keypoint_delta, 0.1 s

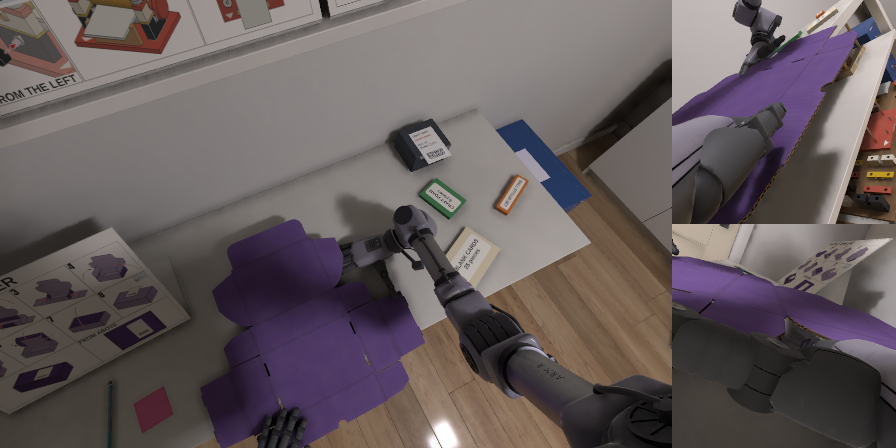R 56 876 249, -26 93 -25, -94 -31 -15, 96, tips 121 0 40, 30 142 99, 5 153 102, -20 144 98, -44 121 88. L -112 886 -168, 10 96 27, -33 28 -90, 28, tips 55 -104 74, 30 -141 100, 5 -154 102, -20 -145 97, -45 -123 84. Base. Camera 1662, 0 91 42, 100 0 0

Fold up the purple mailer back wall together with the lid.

R485500493500500500500500500t500500500i500501498m500499500r500500500l500499500 L500501500501499502498503494t501500501i500497496m500503503r500503503l500499499 B500500500
